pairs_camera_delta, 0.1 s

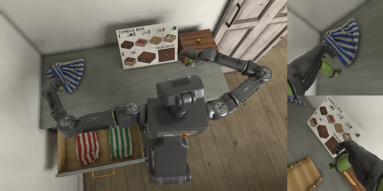R 262 -222 1200, -12 35 93, -60 -77 22, 40, tips 15 19 124, 24 74 125, 6 74 125, -10 40 66, -21 39 59. L -561 -47 1272, 4 40 92, 41 83 -38, 52, tips 15 -14 125, 24 -80 125, 6 -80 125, -10 -40 66, -21 -39 60. Base. Camera 2052, -2 -36 -93

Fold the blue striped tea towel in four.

R: position x=+0 y=+0 z=+0 grip=-1 thumb thumb_x=+0 thumb_y=+0 thumb_z=+0 index index_x=+0 index_y=+0 index_z=+0 middle middle_x=+0 middle_y=+1 middle_z=+0 ring ring_x=+0 ring_y=+0 ring_z=+0 little little_x=+0 little_y=+1 little_z=+0 | L: position x=+1 y=+0 z=+3 rotation rx=+0.2 ry=-0.3 rz=-0.7 grip=-1 thumb thumb_x=+0 thumb_y=+0 thumb_z=+0 index index_x=+0 index_y=+0 index_z=+0 middle middle_x=+0 middle_y=+0 middle_z=+0 ring ring_x=+0 ring_y=+0 ring_z=+0 little little_x=+0 little_y=+0 little_z=+0 | base forward=+0 left=+0 turn_left=+0.0
